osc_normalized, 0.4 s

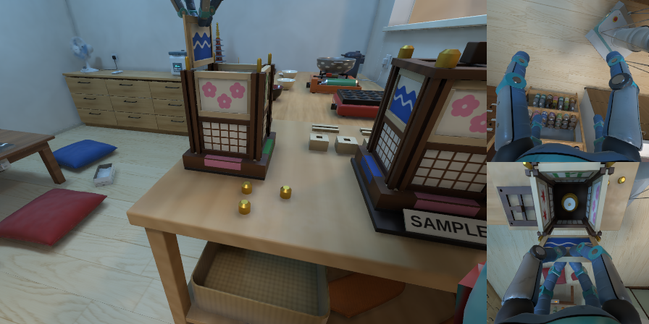R 527 -288 254, 2 -2 -100, 18 98 -2, 11, tips 0 -12 122, 12 0 122, 0 12 122, -12 0 123. L 338 407 332, 0 0 -100, 0 -100 0, 126, tips 0 73 123, 73 0 123, 0 -73 123, -73 0 123. Base. Head -41 30. Camera 146 -59 228, 66 -57 -50, -65 -76 0

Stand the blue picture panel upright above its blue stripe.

[-0.004, 0.002, -0.045, 0.000, 0.000, 0.000, 0.99, 0.000, 0.000, 0.000, 0.000, 0.000, 0.000, 0.000, 0.000, 0.000, 0.000, 0.000, 0.000, 0.000, 0.000, 0.000, 0.000, 0.000, 0.000, -1.00, 0.000, 0.000, 0.000, 0.000, 0.000, 0.000, 0.000, 0.000, 0.000, 0.000, 0.000, 0.000, 0.000, 0.000, 0.000, 0.000, 0.000]
